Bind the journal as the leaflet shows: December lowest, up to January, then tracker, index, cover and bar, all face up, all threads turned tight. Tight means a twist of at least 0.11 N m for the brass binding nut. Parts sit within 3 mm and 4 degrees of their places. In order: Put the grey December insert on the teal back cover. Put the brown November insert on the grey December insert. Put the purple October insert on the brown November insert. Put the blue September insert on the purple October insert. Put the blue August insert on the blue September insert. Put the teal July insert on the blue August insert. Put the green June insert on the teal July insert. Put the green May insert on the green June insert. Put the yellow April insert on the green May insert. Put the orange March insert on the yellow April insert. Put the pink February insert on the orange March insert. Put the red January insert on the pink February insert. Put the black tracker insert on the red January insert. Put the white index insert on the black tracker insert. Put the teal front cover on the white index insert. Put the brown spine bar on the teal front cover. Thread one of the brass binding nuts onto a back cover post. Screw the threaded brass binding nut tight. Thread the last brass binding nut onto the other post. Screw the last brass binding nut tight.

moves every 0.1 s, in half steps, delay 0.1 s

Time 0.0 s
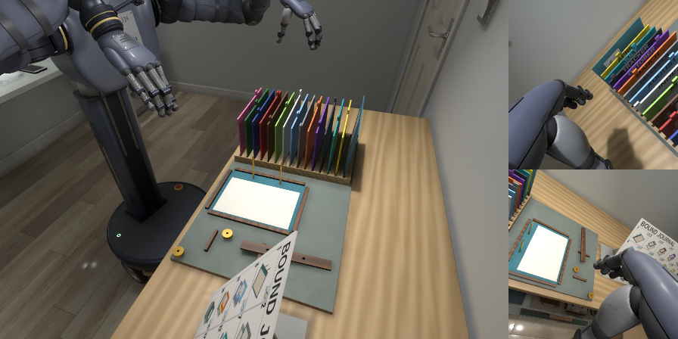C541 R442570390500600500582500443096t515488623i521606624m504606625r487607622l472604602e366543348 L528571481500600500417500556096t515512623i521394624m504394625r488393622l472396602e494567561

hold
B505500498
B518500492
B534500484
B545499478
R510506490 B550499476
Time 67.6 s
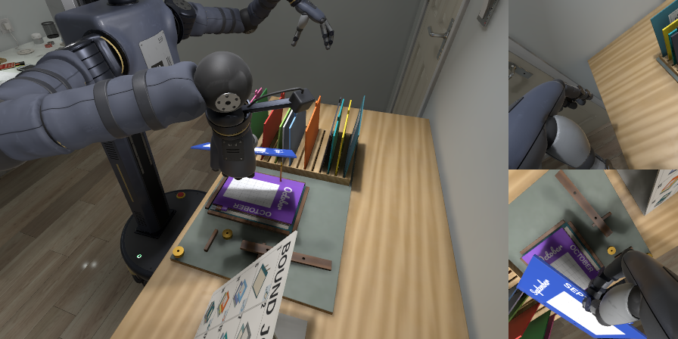C541 R493587363508552585496585448000t515541624i519553625m507553625r491541558l482534560e411551330 L545582510500600500404500529096t515512623i521394624m504394625r488393622l472396602e489578575

R494546499522528496500
R494548499524526495500
R496554498527522492500
R499556498527514492500
R499548498522506493500
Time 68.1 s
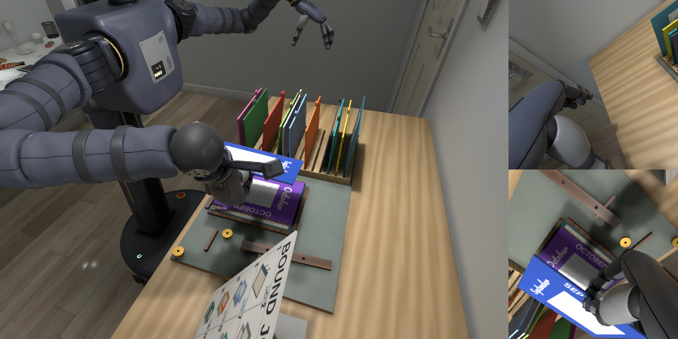C541 R493600362531531590490595471000t515541624i519553625m507553625r491541558l482534560e400559328 L545582510500600500404500529096t515512623i521394624m504394625r488393622l472396602e489578575

R500534500515502494500
R500516500
R498504501
hold
hold
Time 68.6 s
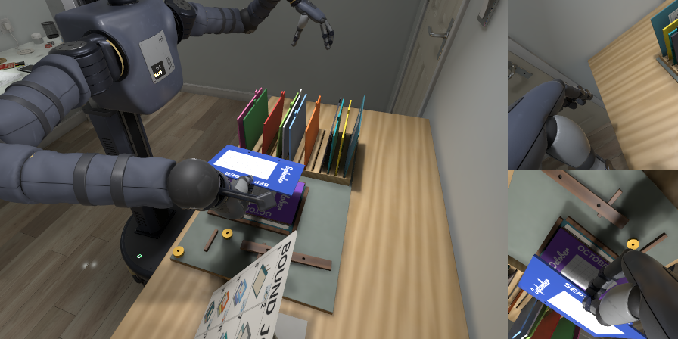C541 R493606362533521592494598480000t515541624i519553625m507553625r491541558l482534560e397562328 L545582510500600500404500529096t515512623i521394624m504394625r488393622l472396602e489578575

R502508506502500496500
R504516512504500492500
R506524518504500489500
R507528520507500490500
R507528520508500491500e506502498
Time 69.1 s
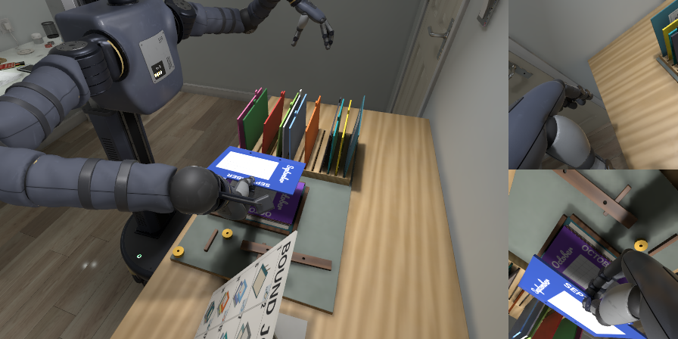C541 R493609365534518592498598482000t515541624i519553625m507553625r491541558l482534560e397563328 L545582510500600500404500529096t515512623i521394624m504394625r488393622l472396602e489578575

R505524516506500495500
R503518510503500498500
R501518504
R500516500
R500516500
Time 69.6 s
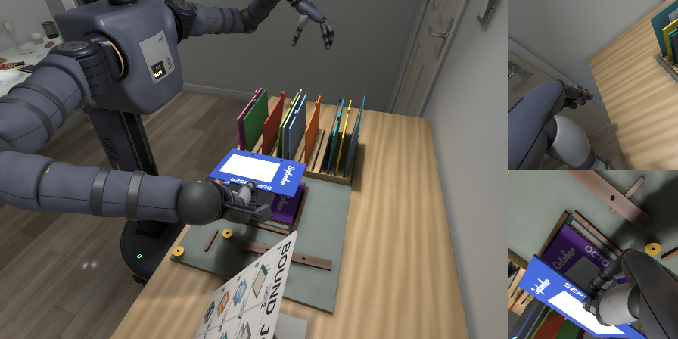C541 R495615368535512593503599486000t515541624i519553625m507553625r491541558l482534560e399564328 L545582510500600500404500529096t515512623i521394624m504394625r488393622l472396602e489578575

R500514500
R500510500
hold
hold
hold
R501500504498500501500t502518493i500491497m499491496l499500500
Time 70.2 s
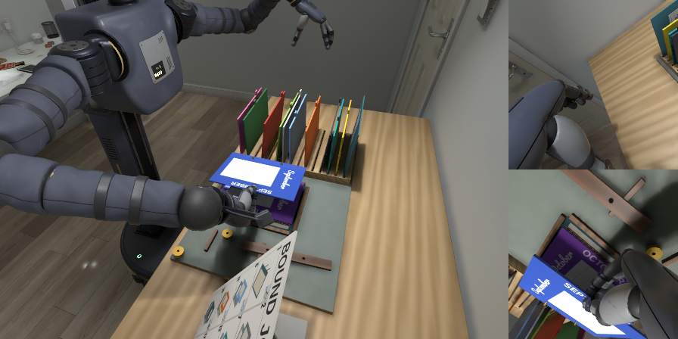C541 R495618368535512593503599486000t515541624i519553625m507553625r491541558l482534560e399565328 L545582510500600500404500529096t515512623i521394624m504394625r488393622l472396602e489578575

R502502506495500504500t499500500i500499500m500499500l500501500
R503508508489500508500t500499500i500501500m500501500l501500500
R503514510484500512500t500498500i499503500m500503500l501500500
R503520510481500515500
R502526506476502515500i500501500
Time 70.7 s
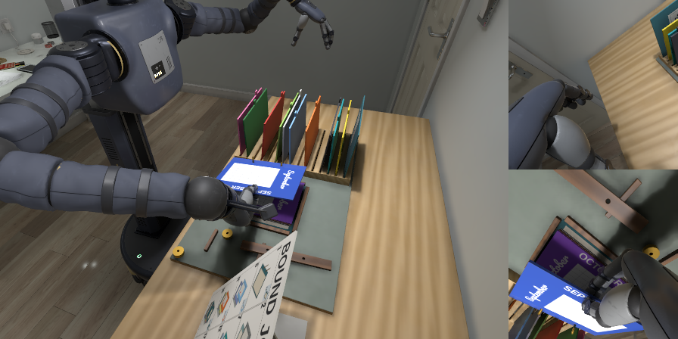C541 R495621370534523591496597477003t515537624i518555625m507556625r491541558l481534560e401564328 L545582509500600500404500529096t515512623i521394624m504394625r488393622l472396602e489578575

R500530500476502515500
R499528498477500513500t500499500i501501500m500501500r500500502l500501500
R498524497477500510500i503501500r500498503l499502502
R499522496479500509500i503502500r500499506
R498518491483500508500t500499500i503501500l500501500
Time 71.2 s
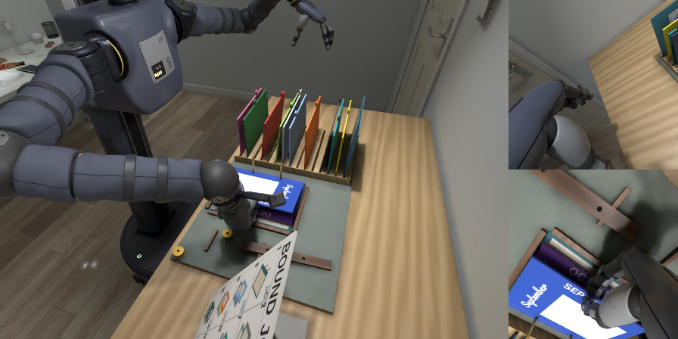C541 R495629369530545584484589457006t515537624i521557625m507558626r491540560l480535561e407563328 L545582510500600500404500529096t515512623i521394624m504394625r488393622l472396602e489578575

R495512486486500505500l500501500
R491506482r499500502l500501500
R491498479l500501500
R493480480
R495462486l500501499e486486501
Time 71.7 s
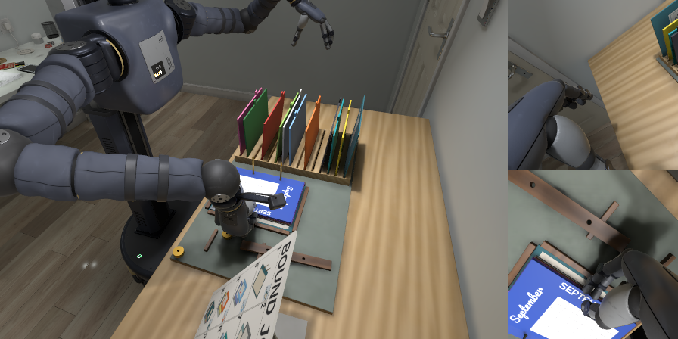C541 R493631365529553580482585451007t515536624i523558625m507558626r490540565l479537561e407562328 L545582510500600500404500529096t515512623i521394624m504394625r488393622l472396602e489578575

R497458492i501500500e487486500
R499466496m499500500r500500501e493488500
R499482498l500501500
hold
Rl500501499
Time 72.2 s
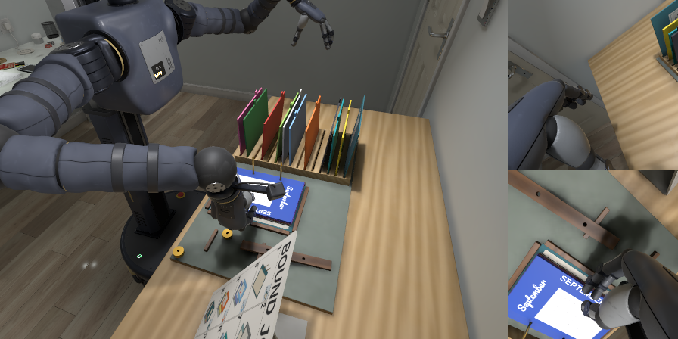C541 R493623363529553580482585450007t515536624i524558625m506558626r490540566l479538560e405559328 L545582510500600500404500529096t515512623i521394624m504394625r488393622l472396602e490579575

hold
R500498500
R502492506497496500500
R504484512493490500500
R505474524487484500500
R507464532483478501500
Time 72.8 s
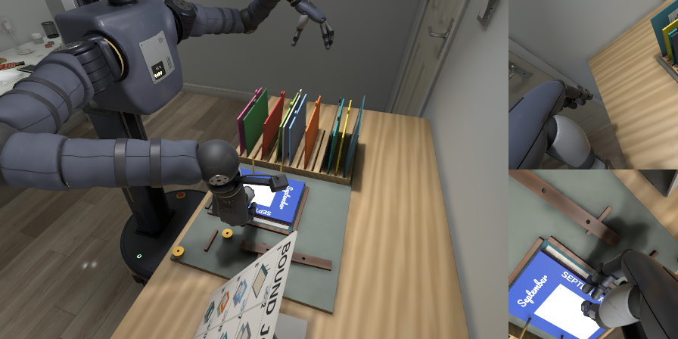C541 R493621365525556579484583447007t515536624i524558625m506558626r490540566l478539560e406559328 L545582510500600500404500529096t515512623i521394624m504394625r488393622l472396602e490579575

R507456540480474503500
R510452543478472501500
R510454543478470501500
R509454541478470501500
R508454544478470501500
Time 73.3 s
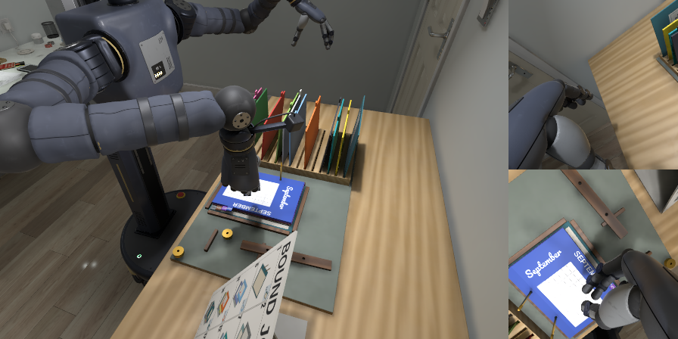C541 R495610375505570571499571430007t515536624i524558625m506558626r490540566l478539560e415553330 L545582510500600500404500529096t515512623i521394624m504394625r488393622l472396602e490579575

R508454544480472500500
R510456543480472500500
R513458543479470499500e547458525
R517464545479470496500
R522470546482470493500
